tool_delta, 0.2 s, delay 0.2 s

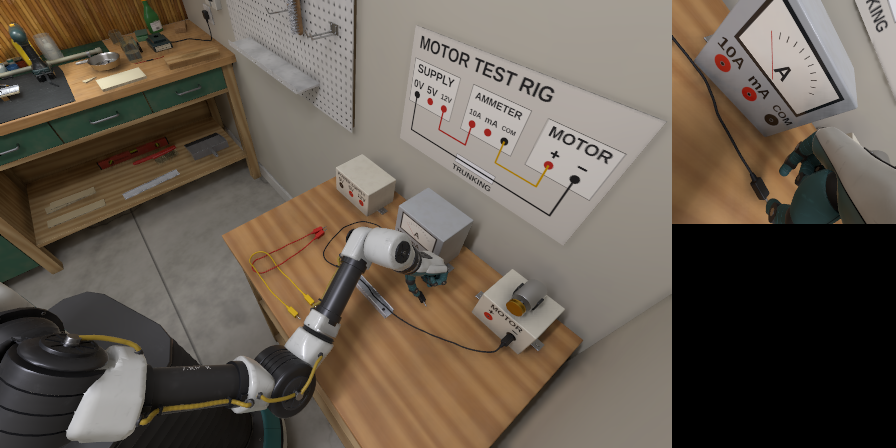R 192 717 401, 15 96 -26, 81 4 59, 16, tips 15 25 124, 15 69 125, 6 43 74, -10 41 66, -21 39 59. Base. Camera 767, -2 76 65, 100 3 0

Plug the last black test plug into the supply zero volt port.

R502501500508472519499t500500500i500500500m500500500r500500500l501500500 B500500500
